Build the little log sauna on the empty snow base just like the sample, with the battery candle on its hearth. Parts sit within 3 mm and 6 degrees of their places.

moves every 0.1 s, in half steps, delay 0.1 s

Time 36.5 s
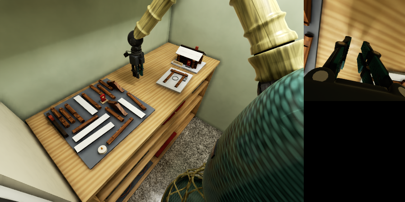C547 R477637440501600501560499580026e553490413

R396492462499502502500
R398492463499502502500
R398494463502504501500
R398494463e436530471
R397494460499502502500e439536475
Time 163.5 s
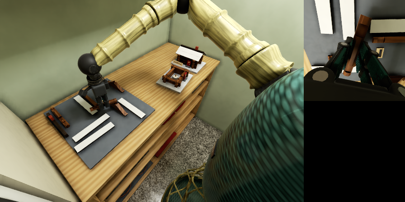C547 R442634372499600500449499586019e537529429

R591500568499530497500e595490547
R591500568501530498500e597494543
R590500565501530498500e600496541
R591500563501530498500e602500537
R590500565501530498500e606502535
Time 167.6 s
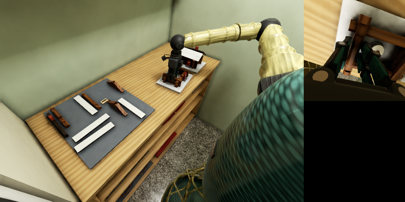C547 R538641441500600500554500584025e657566446

R495466497
R474460489502502501500
R446464479
R419478469501502498500
R405494462499502497497e381406521
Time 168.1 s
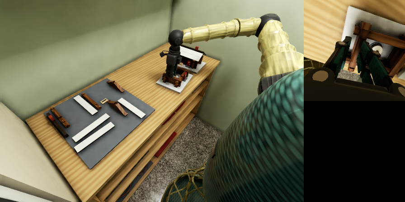C547 R530633438500600500555500584025e645552450

R399504461500504500500
R397508460499504502496
R396508462
R396510462499502502500e373458497
R395510459501502503500e379472494
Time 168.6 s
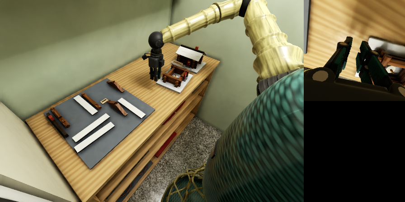C547 R503634428501600500557499582021e609534451

R395508459501504503500e380478487
R396508462e383482482
R396510462499502502497e387488480
R394510461499504502500e389494476
R394510461501504503496e391498471
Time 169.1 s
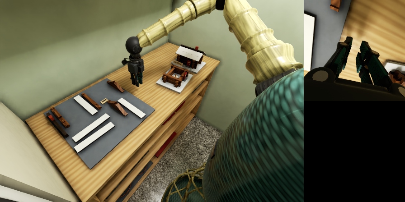C547 R474637417502600500559499581018e576529446

R394510461e395504468
R396510462501502503500e399508465
R396508462499504502500e400510462
R396510462e404516459
R394510461501502503500e406520456
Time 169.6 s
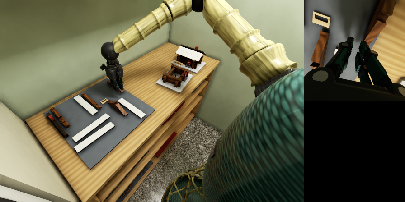C547 R449640408501600500561499579016e553530438

R396510462501504503497e408524452
R399508464e415524451
R407510467501502503500e422524451
R420510472501502503500e434526457
R437512478
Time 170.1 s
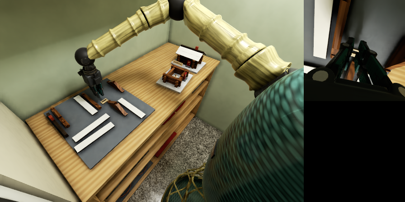C547 R421643397501600500563500578013e528537425

R459512488
R477514492502502501503
R489508499502502501503
R498504499499500502503
R502500501499500502496
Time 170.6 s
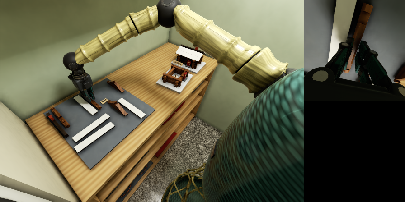C547 R411646394501600500564499577016e519541419

hold
hold
hold
R498506499
R497512501
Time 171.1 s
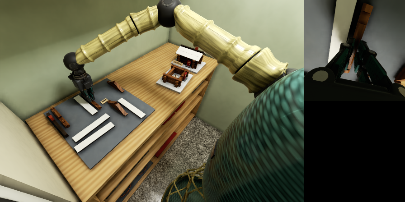C547 R411646394500600500564500577012e519541419

R497516501
R500514500
R503506504
R506500505
R504490505
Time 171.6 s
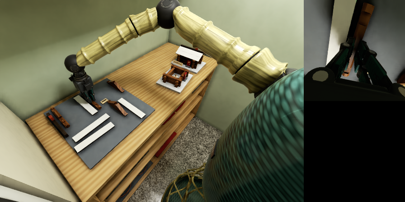C547 R411649394500600500564500577012e518543419

R502478501500500500518e508496506
R501480498e504498505
Re502498501
hold
hold
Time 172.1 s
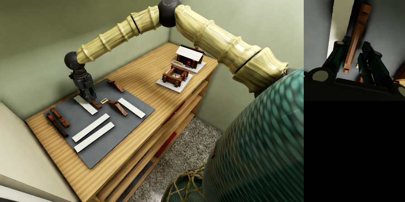C547 R412646395500600500564500577030e520541420

R500498500
R500496500
hold
hold
hold
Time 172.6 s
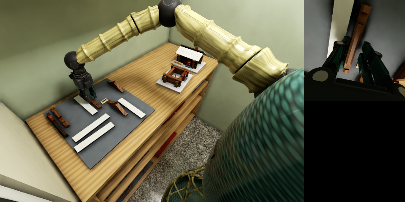C547 R412646395500600500564500577030e520541420

R499508497500500500495
R499518497
R499526497
R500526500
R500522500
R500514500
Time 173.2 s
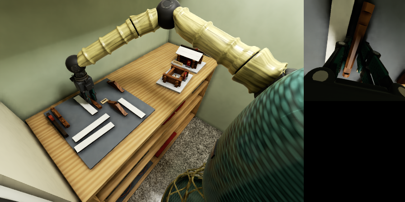C547 R411651395500600500564500577025e518544419

R500506500
R500502500
R500500500498500499496
hold
R500500500500500500500
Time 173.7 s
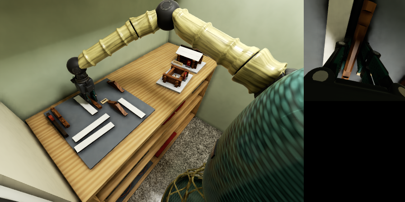C547 R411653395501600499564500577022e518545419

hold
R501498498500500500490
hold
hold
hold
R500492500
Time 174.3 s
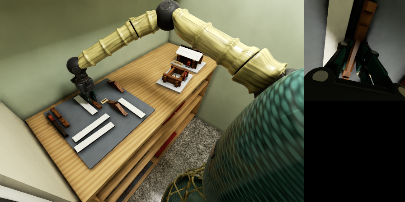C547 R412653395501600499564500577019e518545419

R500476500e505492503
R504454502500502500500e514480507
R513432505500504500500e524462510
R535430516500510500500e541454521
R562446532500520500500e562456537
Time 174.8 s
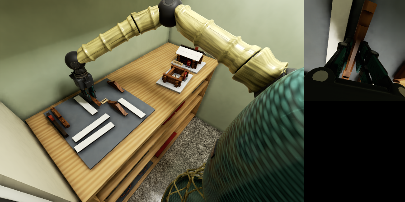C547 R413644395500600499565501576019e521540421

R581468544500528500500e576458544
R591484550500530500500e581462544
R594490549499530497500e583474545
R594494549499530497500e583480543
R594496549499532497500e585480540
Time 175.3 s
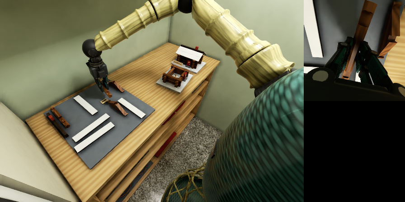C547 R436635408499600500583501556019e546528434

R594496549501532498500e587482536
R594496549501530498500e589484533
R594496549500530500500e593488530
R593494551500532500500e594490528
R593494551499532497500e593494526
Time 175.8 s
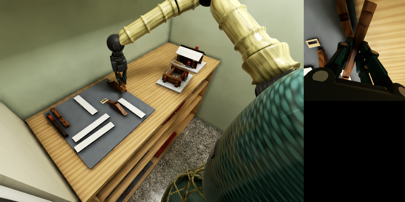C547 R459634420499600500595501533019e566524442

R594496549499530497500e594498522
R592498548501530498500e600502520
R594496549501532498500e599508518
R593494551501532498500e603510515
R593496551501530498500e602518512
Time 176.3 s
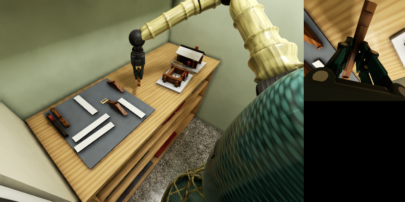C547 R484633433499600500600501504019e594525448

R594496549501530498500e604524509
R592496548501532498500e605530505
R594494549501532498500e607536502
R593496551499530497500e608546500
R591496550499530497500e610556496
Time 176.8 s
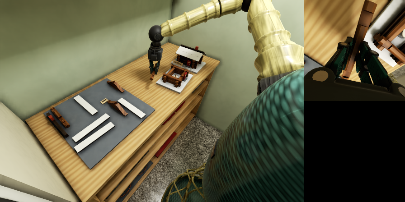C547 R510631446499600500597501475019e624532450

R587498545501528498500e599564493
R578500541501526498500e586568491
R564502533502522496500e570566491
R549506528502518496500
R535510520501512498500
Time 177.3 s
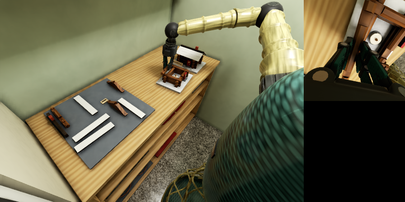C547 R532631458499600500588501452019e650551448

R521514511501506498500
R511510506501504498500
R502504501
hold
hold
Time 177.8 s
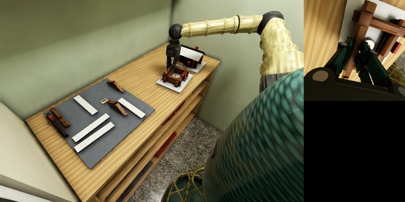C547 R537634461500600500584500446019e655558447

hold
R503506499
R503512499
R501516498
R500516500502500501500
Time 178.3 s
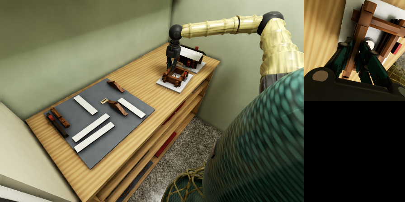C547 R538635461500600500584500446019e655558447

R500514500
R498510499
R498506499
hold
hold
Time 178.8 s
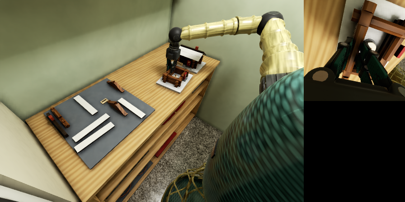C547 R537638461500600500584500446019e655558447

hold
R501502498501500498514
R501502498501500498506
hold
R498498499
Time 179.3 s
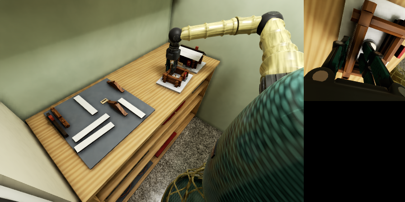C547 R537639461500600500584500446028e655558447

hold
hold
R501490498
R501474498
R488460492500498500500
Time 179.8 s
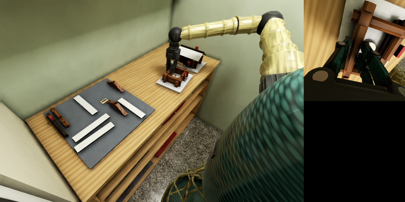C547 R537637461500600501584500446025e655558447

R467456481500494500500
R443464466500486500500
R421478452500480500500
R408490443500478500496e392412509
R401498439500476500500e388430507
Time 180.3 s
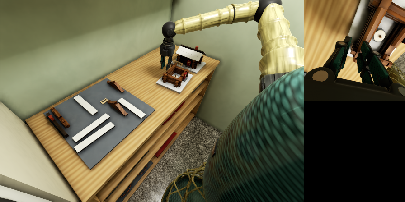C547 R524629454500600501590500456025e643542448

R400502441499476502496e388442503
R402504445499476502500e386454499
R406506447499476502500e389466497
R406508447499476502500e391474493
R402506445499476502496e393478489
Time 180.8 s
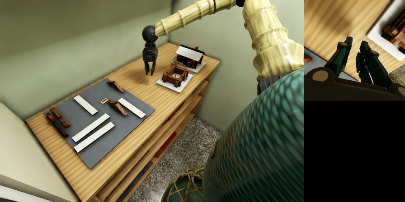C547 R498630438501600500597499477020e610526449

R402502442499476502500e393484485
R403502443499476502500e396488482
R404504446501476503500e398492479
R404506446499476502497e399498477
R402506445499476502500e401504473
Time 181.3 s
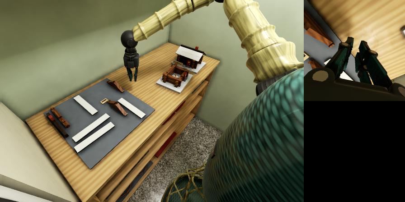C547 R471632423501600501600499499014e580521444

R401504444499476502500e403506470
R402504445501476503500e406512469
R402504445501476503497e407514466
R404504446499476502500e409516462
R402504445499476502500e411518458
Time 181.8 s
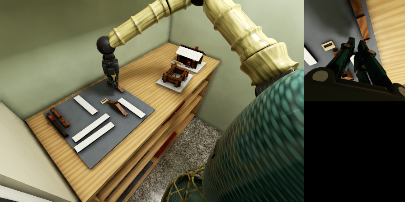C547 R445633408501600500598499522010e553523436

R402504445499478502500e412524457
R404506446501476503500e414526453
R404504446501476503500e416528450
R402504445500476500503e418534446
R402504445500476500503e418536442
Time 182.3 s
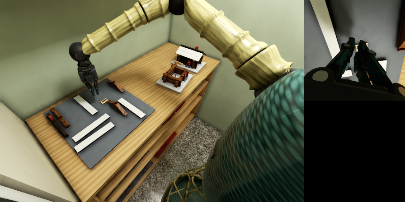C547 R419635394501600499590500543010e529530423

R402506445501476503496e421538439
R404504446501476503500e424538434
R404504446501476503493e424544429
R404504446501478503500e425546423
R408506448501478503495e430546418
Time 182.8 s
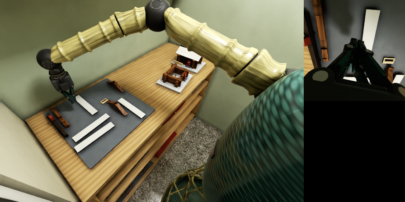C547 R392636379501600499579500562001e506541405

R416506454502480501500e436546415
R428506460502482501500e447546423
R444508469501486503500
R459510479501490503500
R474510489501494503500
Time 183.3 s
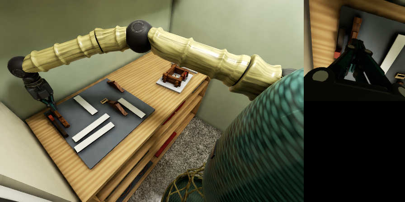C547 R372639367501600499567500574000e489555382

R487508495
R496504498
hold
hold
hold
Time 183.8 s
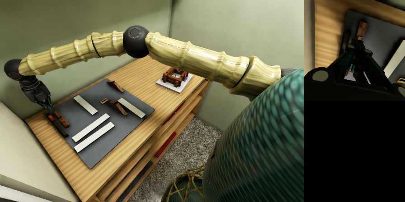C547 R371640366500600500566500575000e487557380

R499528502500498500500
R501554503
R501552503
R503528504
R512508511
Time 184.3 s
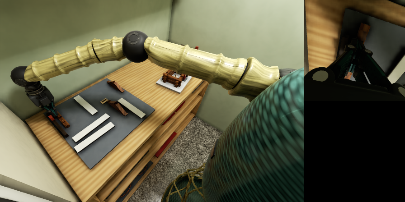C547 R371649367501600499566500575000e487561379

R522504523e517494536
R525504531
R523504530
R514496516
R503492504
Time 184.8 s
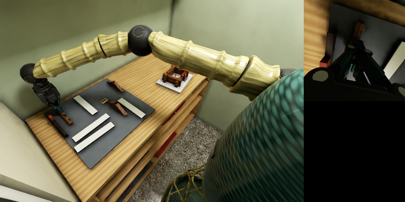C547 R376649373500600499566500575000e491559387

R489490487
R482496477
R487506482
R496514495
R511510514
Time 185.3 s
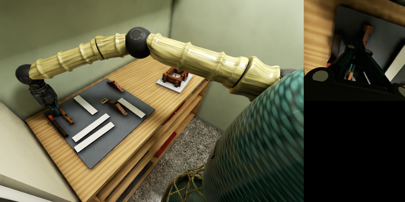C547 R373649370501600500566500576000e489559383

R521504524
R526500529e522494541
R523498525e522492536
R514492516
R510488503500500500531
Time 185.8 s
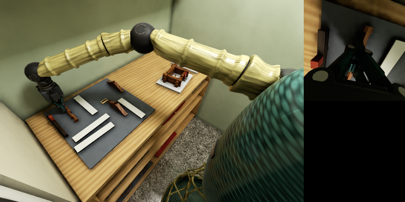C547 R379649376500600500566500575000e493557391

R516484481
R530486464
R537490454
R535494459e514476516
R522498475
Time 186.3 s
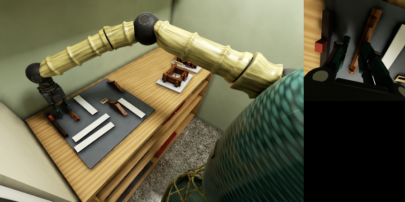C547 R386646367500600500566500575031e497549395

hold
hold
hold
R494500508500498500492
R486500522500498500477
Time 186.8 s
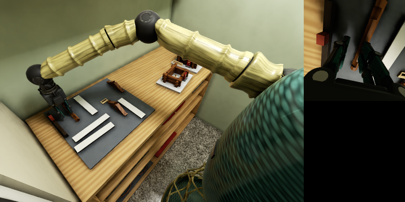C547 R387646367500600500566500576031e497549396

R477502535
R472502542500500500491
R475502535
R484502523500498500500
R492500512
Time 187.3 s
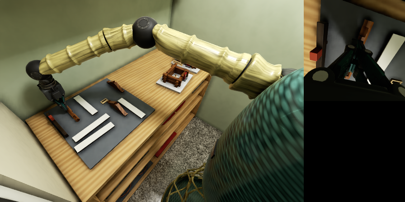C547 R381646375500600499565500576000e495553393

R498498504
hold
hold
R502504501e502508505
R503510504500502500500
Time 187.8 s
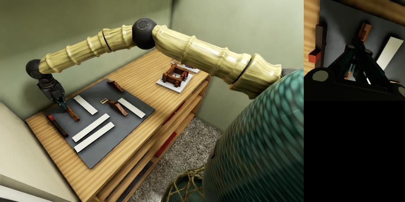C547 R380647377500600499564500577000e495555393

R503516504
R504516502
R512510511
R518504521
R516498517
